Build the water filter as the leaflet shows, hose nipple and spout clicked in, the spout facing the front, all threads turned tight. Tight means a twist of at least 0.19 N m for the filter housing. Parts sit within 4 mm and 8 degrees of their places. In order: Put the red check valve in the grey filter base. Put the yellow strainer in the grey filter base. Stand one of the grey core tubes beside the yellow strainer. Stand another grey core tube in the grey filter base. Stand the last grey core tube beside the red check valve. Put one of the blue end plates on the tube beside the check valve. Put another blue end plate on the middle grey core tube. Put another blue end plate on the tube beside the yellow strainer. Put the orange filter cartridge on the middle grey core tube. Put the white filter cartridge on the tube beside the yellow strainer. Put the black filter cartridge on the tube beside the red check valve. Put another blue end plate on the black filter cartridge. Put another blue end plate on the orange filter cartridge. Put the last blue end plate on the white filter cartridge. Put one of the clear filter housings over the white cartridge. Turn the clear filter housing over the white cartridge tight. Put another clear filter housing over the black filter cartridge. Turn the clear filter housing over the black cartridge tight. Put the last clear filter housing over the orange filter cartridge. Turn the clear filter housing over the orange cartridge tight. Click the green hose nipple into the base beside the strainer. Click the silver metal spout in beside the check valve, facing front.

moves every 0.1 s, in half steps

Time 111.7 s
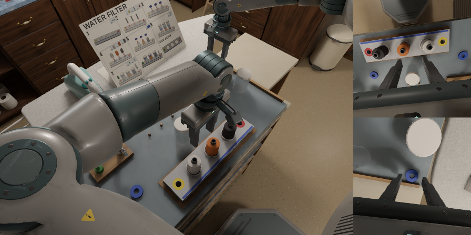C556 R541675444500600500426500567058e616583409 L515649331500600501429501429059e463560269

L383536428e437534391
L383540428e443536391
L383542428e451538393
L385544428e457540394
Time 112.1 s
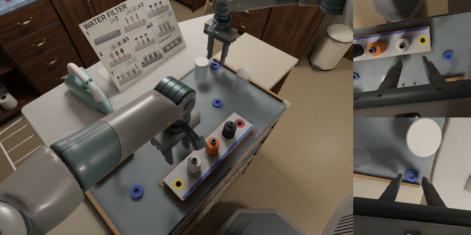C556 R541675444500600500426500567058e616583409 L497656319500600501429501429059e453565252

L386548431e463542396
L388552431e469544402
L388556431e474544401
L392558434e478544407
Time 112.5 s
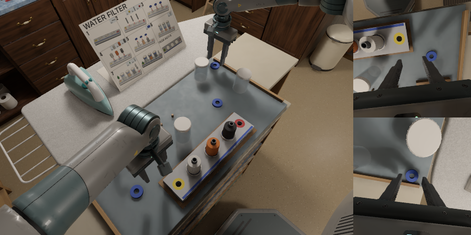C556 R541675444500600500426500567058e616583409 L479664309500600501429501429059e448572235

L403560439e486542425
L417556448
L440548462
L461538475
